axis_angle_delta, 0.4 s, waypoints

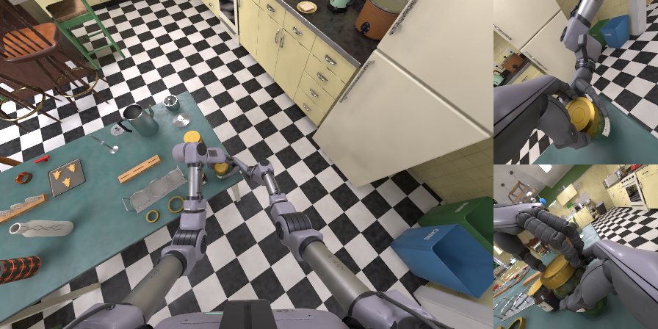R 511 115 79, -21 93 -30, 97 22 0, 69, tips 15 6 126, 24 91 128, 5 90 125, -12 43 56, -28 40 51. L 511 120 126, 0 0 -100, -29 96 0, 66, tips 14 -8 124, 24 -89 125, 5 -88 125, -11 -40 63, -27 -38 57. Base. Camera 216 -2 888, 37 -1 -93, -3 -100 0

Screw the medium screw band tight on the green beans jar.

right position: 0.0 -0.1 0.0; rotation: 0.68 -0.70 0.19 0.6; gripper: 5.5; thumb: 0.3 4.2 -0.7; index: 0.1 -1.3 0.0; middle: 0.0 -2.5 -0.5; ring: 0.0 0.0 0.0; little: 0.0 -0.1 0.1
left position: 0.2 0.0 -0.2; rotation: 0.00 0.01 -1.00 56.4; gripper: 5.1; thumb: 0.5 -4.9 -1.4; index: -0.2 2.6 -0.3; middle: 0.0 2.6 -0.6; ring: 0.0 -0.1 -0.5; little: 0.0 0.0 -0.3
base: 0.0 0.0 -0.1
